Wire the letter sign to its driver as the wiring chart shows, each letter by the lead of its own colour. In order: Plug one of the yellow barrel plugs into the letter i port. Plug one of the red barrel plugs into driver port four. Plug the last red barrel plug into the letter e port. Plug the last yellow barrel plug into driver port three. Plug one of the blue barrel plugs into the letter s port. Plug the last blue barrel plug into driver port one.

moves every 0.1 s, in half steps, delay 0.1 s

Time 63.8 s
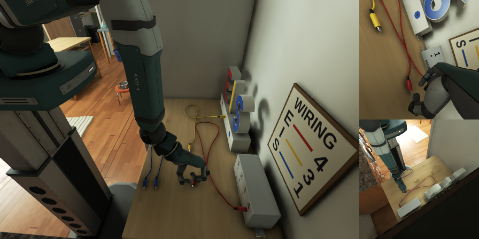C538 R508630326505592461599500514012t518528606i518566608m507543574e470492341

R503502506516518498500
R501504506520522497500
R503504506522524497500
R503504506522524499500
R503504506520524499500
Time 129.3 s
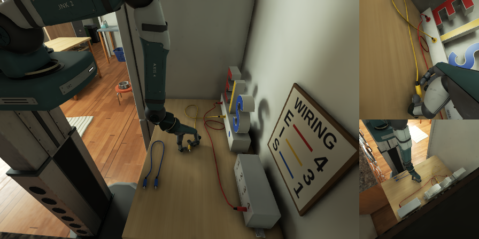C538 R507636371517593468589499545014t517527606i517568608m506544574e476498371

Ri500495500
Rt500501500i501495500
Rt500502500i501495500
Rt500503500i501495500
Rt500503500i500495500
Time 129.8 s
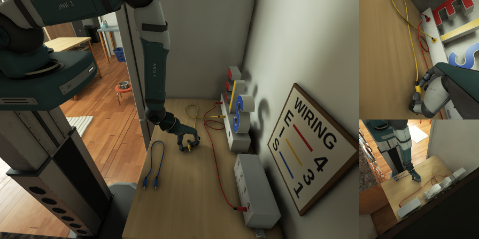C538 R507636371517593468589499545007t517531607i518561607m506543574e476498371

Rt500503500i500495501
Ri500495501
R500502498t500501499i500498499m500500499
Rt501504497i501496497m500500497
Rt501508495i501494495
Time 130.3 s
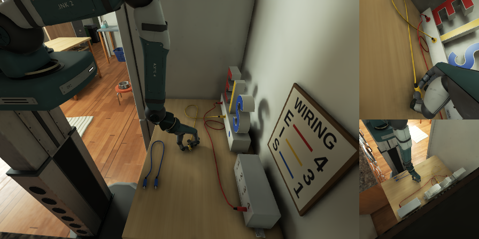C538 R507636370517593468589500545002t517533607i518557608m506543574e476498371

Rt501507496m500500497
Rt501505498i501495499m500500497
Rt500503499i500497500m500500497
Rm500500497
R500498500t501505498i501495498m500500497
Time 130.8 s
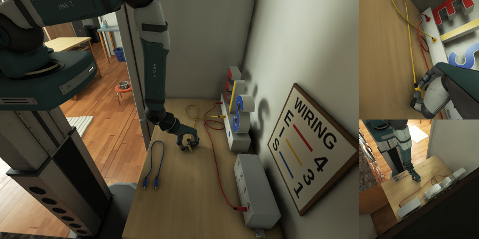C538 R507636370517593468589500545001t517534606i519556607m506544569e476498371

R500486500t502510495i502491495m500500497
R501472496498498502500m500500497
R510464481489492506500t501511494i501490495
R519462461481484509500m500501498
R524472451476480513500
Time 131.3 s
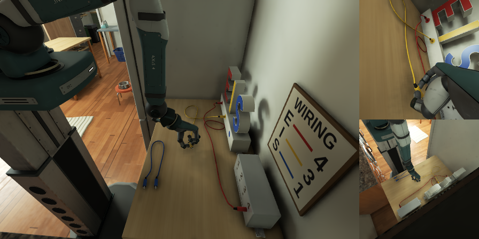C538 R508631369516592465588503548001t518534606i519556607m506544565e475492370

R525480446476478515500m500501499
R525486446476476515500t502512494i502490494
R523492445476476515500t502511495
R523494445478476515500i502491495
R525496442480474517500
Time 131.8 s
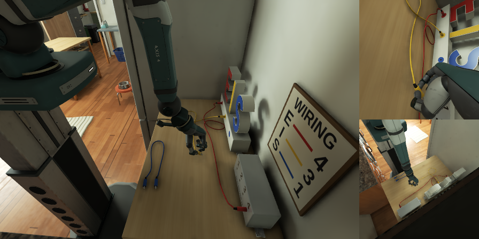C538 R515626352513583447572529563001t517535606i519556608m506545563e472486362

R525498442480474517500i502489494
R523500443482472516500
R523500443482472516500t502514492i502487492
R523500443484472518500t502513493i501488492m500500499
R523502441486472518500t502511495i501490494
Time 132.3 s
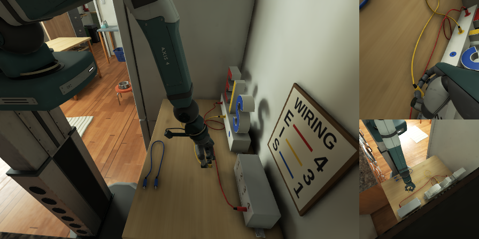C538 R522625337516575436548551572000t517535606i519555608m506545563e471487355

R525502440486470518500t502511494
R523504443488468518500t502514493i502488492
R523506441490470515500t502516491i501486490
R525510440492470515500t503515492i502486491
R527512444492470515500t502511494i502490494
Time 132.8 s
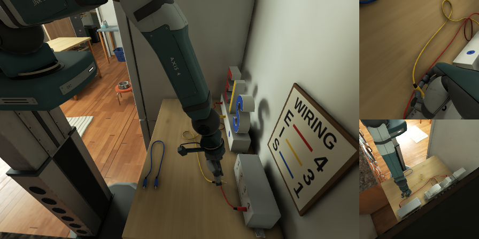C538 R528626322523571434520563575000t517535606i519556608m506545562e472493347

R535508461495480511500t502513493i502488492
R538504479499490504500t502516491i503486490
R523502493t502512494i502489493
R506500499500500500500t502510495i500490494
R500498500
